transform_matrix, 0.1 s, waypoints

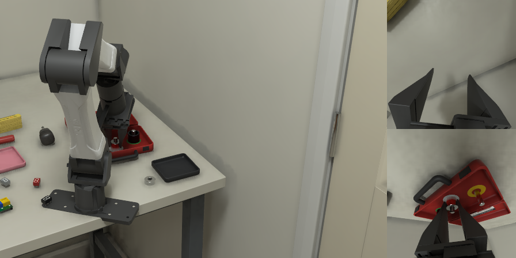R 285 -275 822, 42 4 -91, -9 100 0, 24. L 388 222 910, -4 -3 -100, -5 100 -3, 75. Camera -984 -760 1623, 85 20 -49, 24 -97 3
right matrix: -0.903 -0.093 0.418 0.285 -0.083 0.996 0.043 -0.275 -0.421 0.004 -0.907 0.822; gripper: 0.024
left matrix: -0.998 -0.052 -0.038 0.388 -0.051 0.998 -0.027 0.222 0.039 -0.025 -0.999 0.910; gripper: 0.075

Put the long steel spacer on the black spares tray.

right matrix: -0.903 -0.094 0.418 0.285 -0.083 0.996 0.045 -0.275 -0.421 0.006 -0.907 0.832; gripper: 0.014
